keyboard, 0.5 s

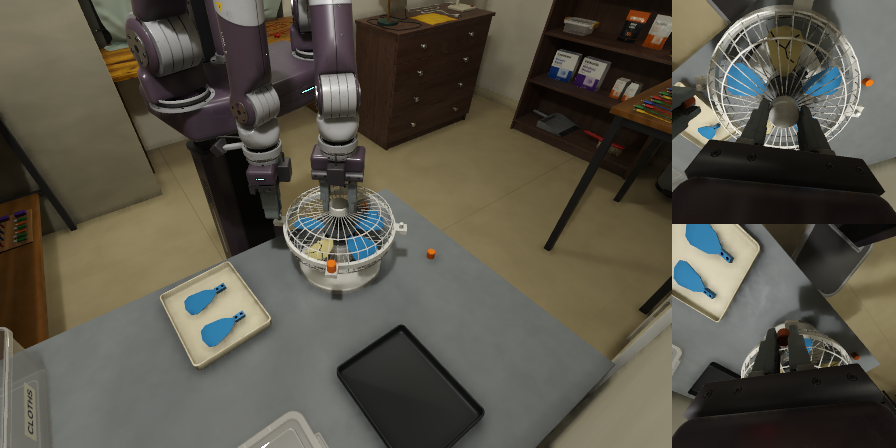R -138 469 561, 0 100 1, 4 -1 100, 17. L -2 456 558, 0 100 1, 99 0 -12, 41. Base. Camera 632, -1 68 74, 100 2 0

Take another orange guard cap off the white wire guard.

R> a36 f82 s55 q25 x17 L> w1 x10
